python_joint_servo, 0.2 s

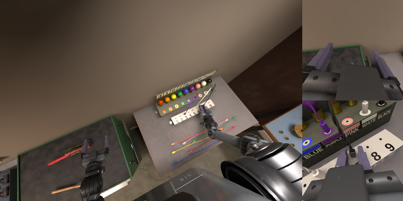R joints -15 39 -43 50 46 2 77, 297 -581 61, 80 -38 -45, -43 -90 0, 26. L joints -50 6 6 137 -10 -20 -3, 351 247 364, 91 -12 -40, -21 -96 -18, 94. Torso joints 696. Base. Head -25 68. Camera 211 -24 1003, 33 -15 -93, -42 -91 0
right.servo_j([-0.261, 0.682, -0.746, 0.876, 0.802, 0.029, 1.339])
right.gripper.move(0.026)
left.servo_j([-0.865, 0.105, 0.097, 2.390, -0.175, -0.355, -0.051])
left.gripper.move(0.094)
torso.move(0.696)
base.move(0.000, 0.000, 0.000)
head.move(-0.435, 1.194)

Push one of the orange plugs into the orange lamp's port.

right.servo_j([-0.260, 0.679, -0.744, 0.873, 0.800, 0.031, 1.338])
head.move(-0.433, 1.194)
